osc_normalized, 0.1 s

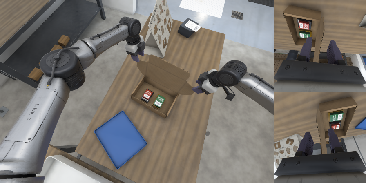R 491 -285 1056, 13 23 -97, -88 47 0, 40. L 657 23 1055, -12 -23 -97, 88 -47 0, 40. Base. Head 3 68. Camera 217 3 1618, 38 2 -93, 6 -100 0

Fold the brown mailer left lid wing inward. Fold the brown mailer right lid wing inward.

[0.003, 0.008, -0.031, 0.000, 0.000, 0.000, 0.15, -0.003, -0.007, -0.028, 0.000, 0.000, 0.000, 0.15, 0.000, 0.000, 0.000, 0.000, 0.000]
